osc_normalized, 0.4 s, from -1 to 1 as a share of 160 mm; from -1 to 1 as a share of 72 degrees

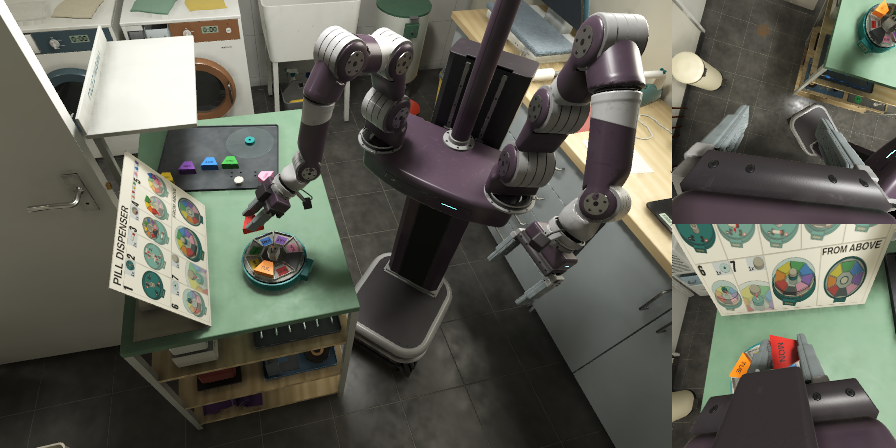R 444 -363 154, 56 -44 -70, -61 -79 1, 37. L 350 259 308, 33 -28 -90, -64 -77 1, 94. Base. Camera 912 165 1009, -54 -30 -79, -54 84 4

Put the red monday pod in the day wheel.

[0.124, 0.513, -0.010, -0.003, -0.004, 0.086, 0.42, 0.000, 0.000, 0.000, 0.000, 0.000, 0.000, -1.00, 0.000, 0.000, 0.000]
